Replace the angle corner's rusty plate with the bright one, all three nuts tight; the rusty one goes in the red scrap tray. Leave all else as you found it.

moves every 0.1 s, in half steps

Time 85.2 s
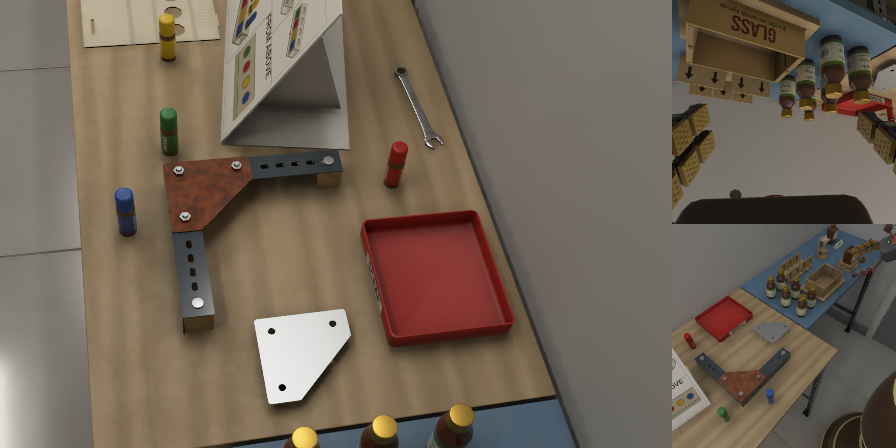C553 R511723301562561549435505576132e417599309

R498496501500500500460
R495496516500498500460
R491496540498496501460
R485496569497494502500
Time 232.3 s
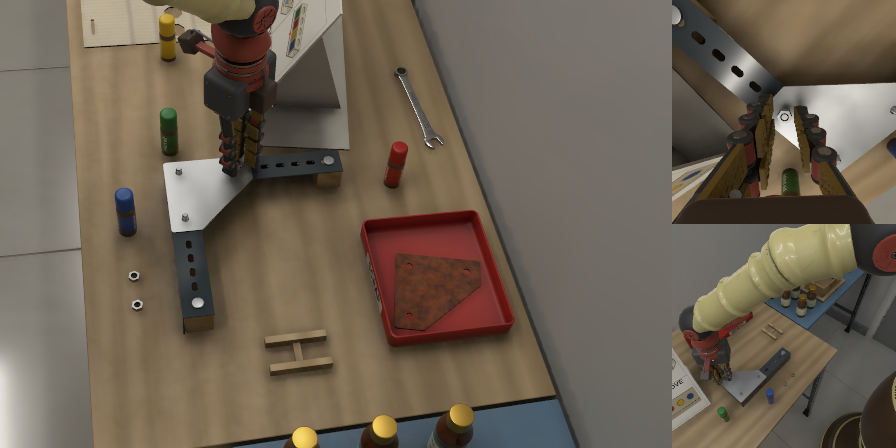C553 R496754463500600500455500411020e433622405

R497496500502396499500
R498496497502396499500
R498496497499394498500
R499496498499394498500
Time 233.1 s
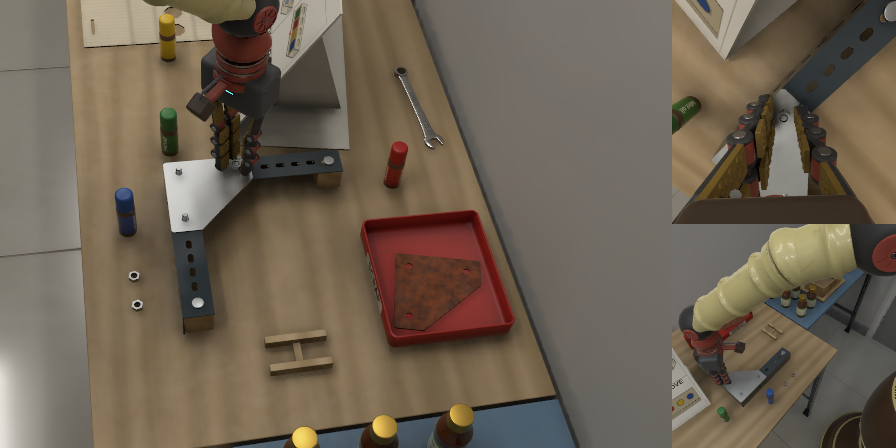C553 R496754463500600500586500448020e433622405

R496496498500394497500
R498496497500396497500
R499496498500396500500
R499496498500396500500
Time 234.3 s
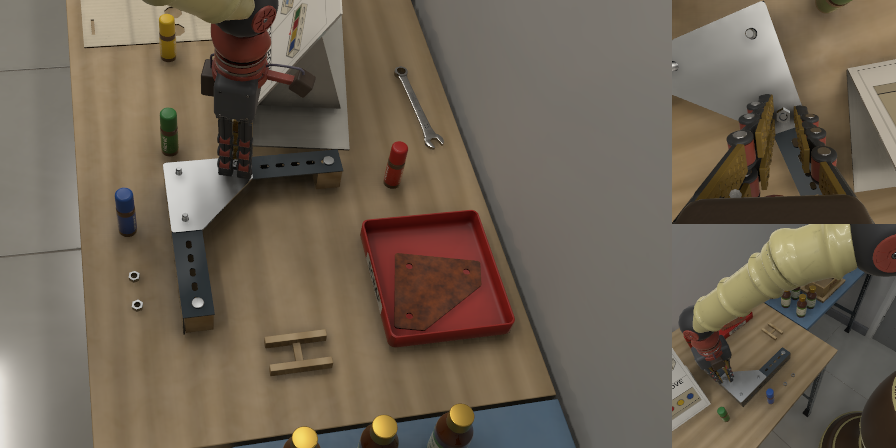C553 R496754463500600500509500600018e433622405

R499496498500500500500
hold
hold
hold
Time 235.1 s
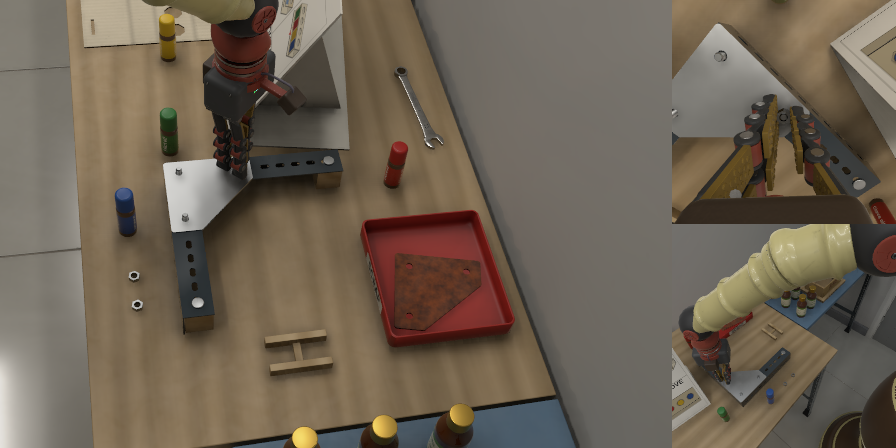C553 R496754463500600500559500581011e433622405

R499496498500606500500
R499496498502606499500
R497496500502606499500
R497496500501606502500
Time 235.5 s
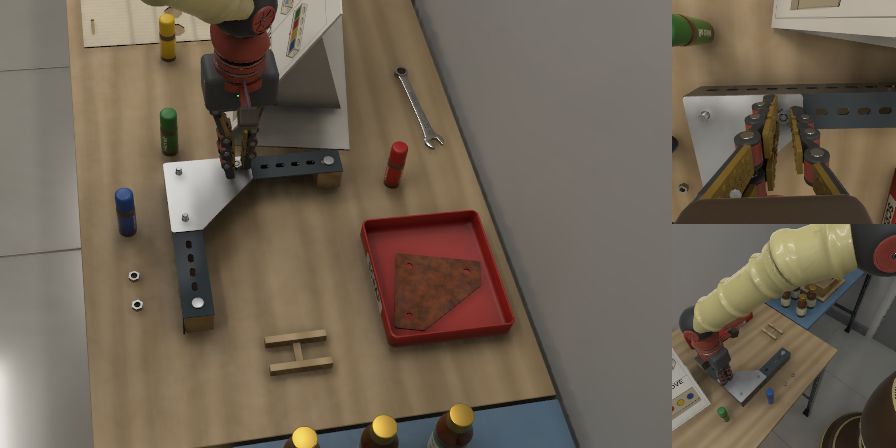C553 R496754463500600500599500514011e433622405

R497496500501606502500
R497496500500606500500
R497496500500606500500
R497496500503606500500
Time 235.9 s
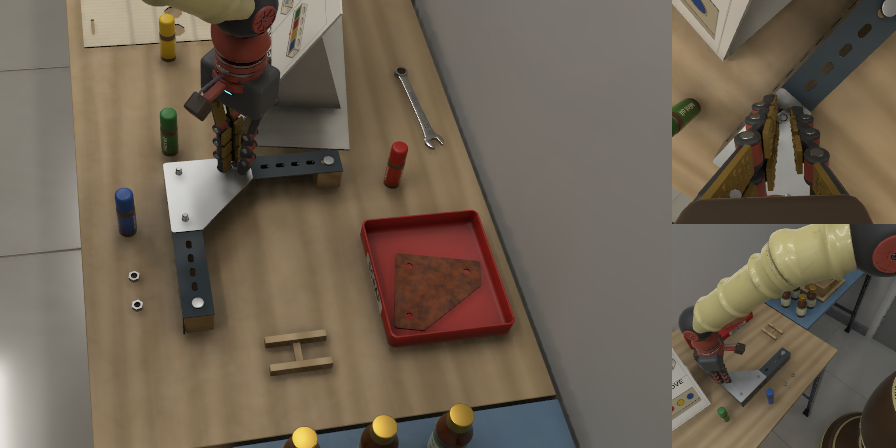C553 R496754463500600499584500446011e433622406

R497496500503606500500
R498496501500606500500
R498496501500604500500
R498496501503604500500
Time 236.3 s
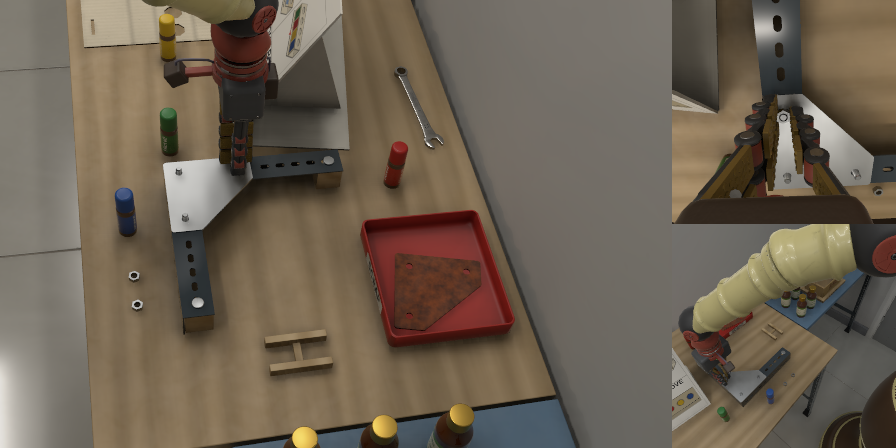C553 R496754463500600499510499401011e433622406

R498496501503606500500
R498496501502606499500
R498496501502606499500
R498496501502606499500
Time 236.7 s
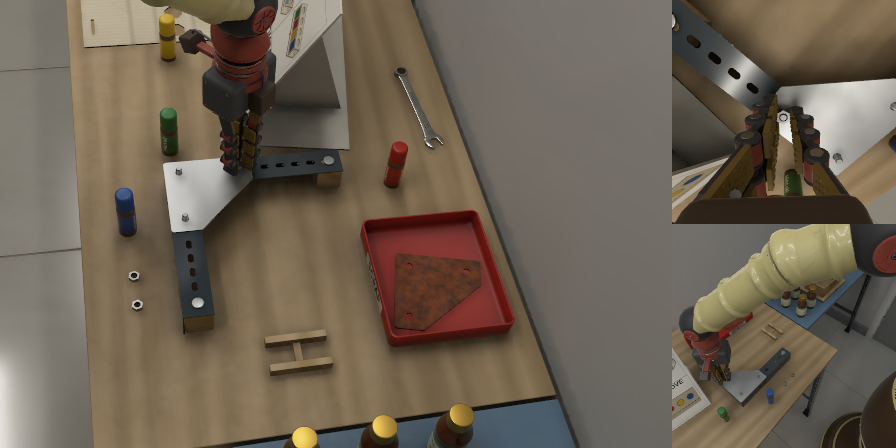C553 R496755463500600499435499424011e433622406

R500496500502606499500
R500496500502606499500
R500496500502606499500
R500496500502606499500
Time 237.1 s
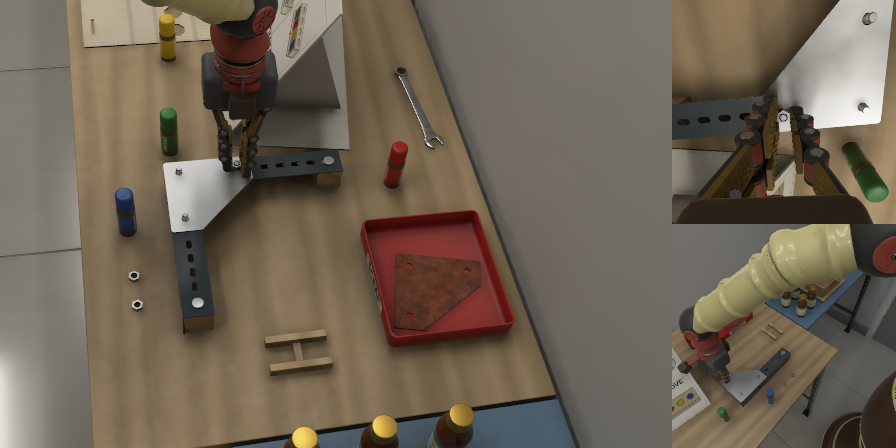C553 R496755463500600499400500494011e433622406

R500496500502606499500
R500496500500598500510
R500496500500562500509
R500494500502522499500
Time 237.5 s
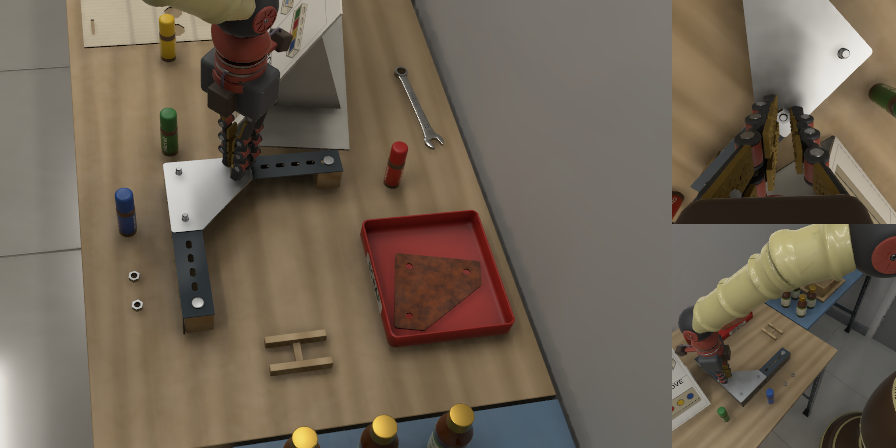C553 R496755463499600499418500557011e433623406

hold
hold
R499496498
R496498498500492500500
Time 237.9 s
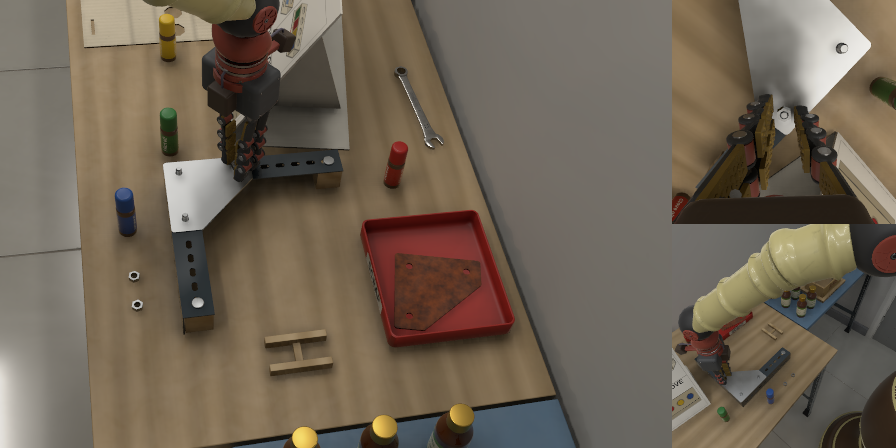C553 R496754463500600500419500558020e433622405

R496496498500456500500
R498494497500416500500
R498496497502398499500
R499496498502394499500
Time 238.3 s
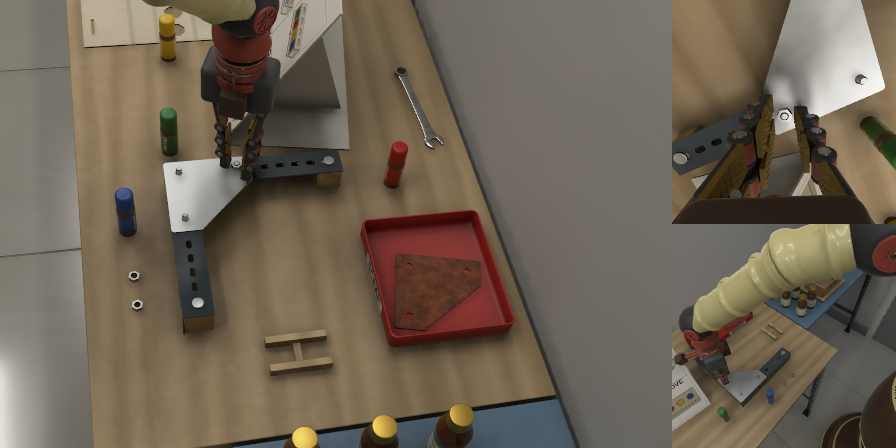C553 R496754463500600500400500509020e433622405

R496496498499394498500
R497496500499396498500
R497496500500396500500
R499496498500396500500
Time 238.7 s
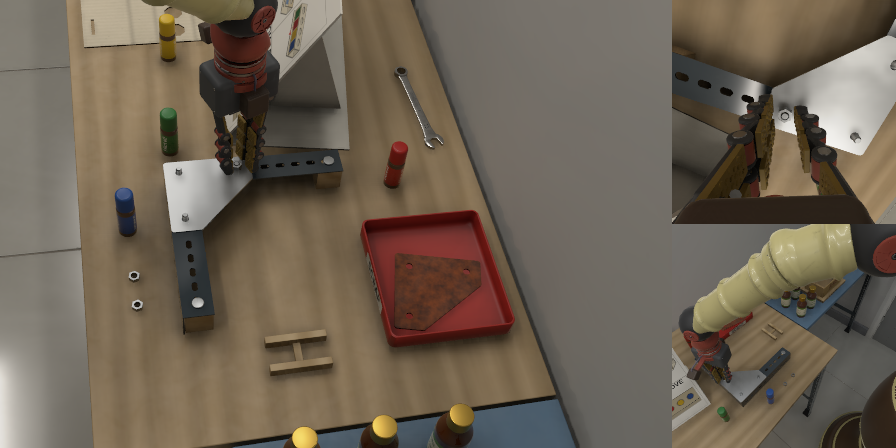C553 R496754463500600500424500435020e433622405

R498496497500396500500
R498496497500394500500
R499496498500394500500
R499496498500396500500
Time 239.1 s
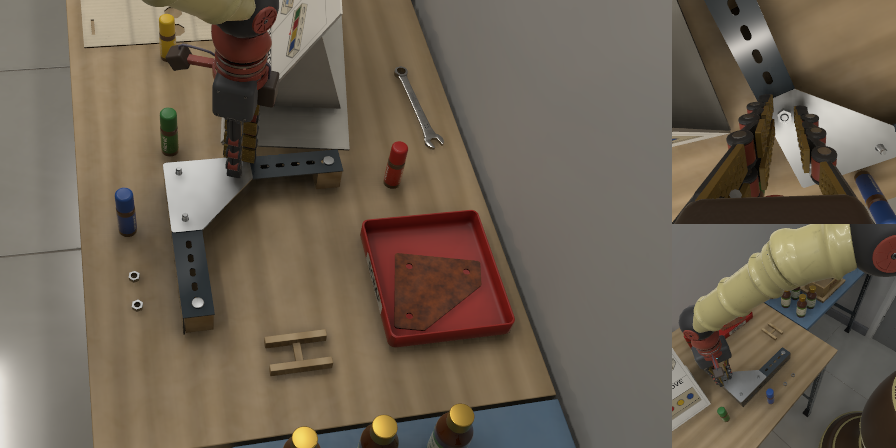C553 R496754463500600500494500400020e433622405

R497496500502396499500
R496496498502396499500
R498496497499394498500
R499496498499394498500
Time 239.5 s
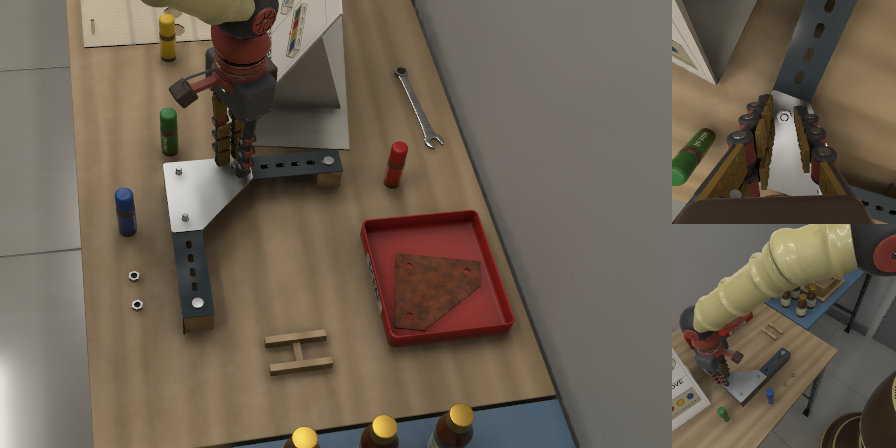C553 R496754463500600500559500419020e433622405

R497496500500396500500
R497496500500396500500
R499496498502396499500
R498496497502396499500
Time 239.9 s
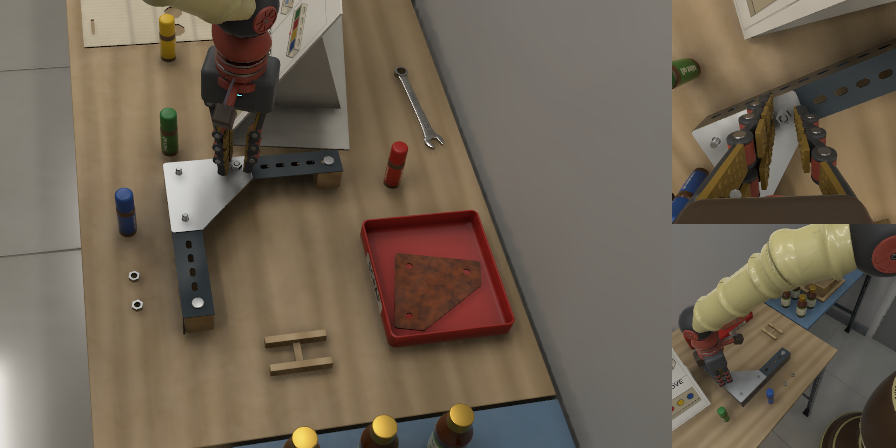C553 R496754463499600500600501496020e433622405

R498496497499394498500
R497496500499394498500
R497496500500396500500
R499496498502396499500
